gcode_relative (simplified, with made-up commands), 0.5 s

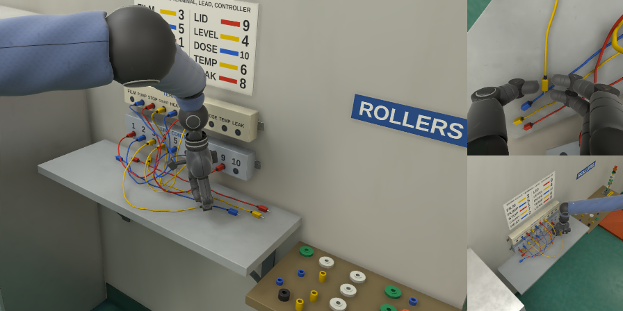R 912 -306 21, 11 -6 -99, 52 86 1, 18, tips 0 -21 158, 15 20 160, -15 19 160. Base. Camera 162 -1105 697, 66 61 -43, 70 -72 5

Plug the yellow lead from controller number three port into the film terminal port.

G91 G1 X0.0 Y-0.3 Z-1.4 A0.0 B0.0 C0.3 S18.6
